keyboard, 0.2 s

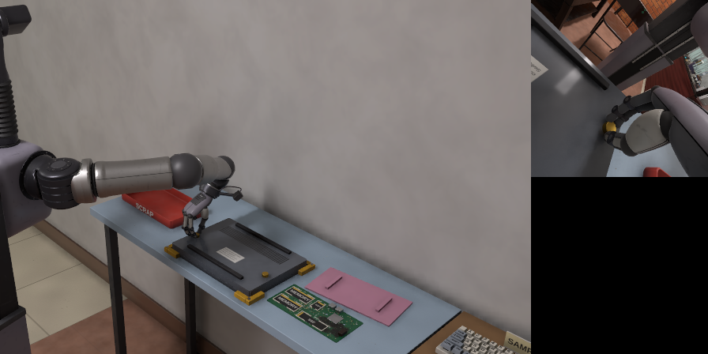R -173 949 1631, 0 100 0, -81 0 -59, 9, tips 9 28 103, 20 48 105, 7 51 105, -9 36 47. Base. Camera 991, 1 43 90, 100 -3 0

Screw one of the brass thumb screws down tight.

> e1 x9
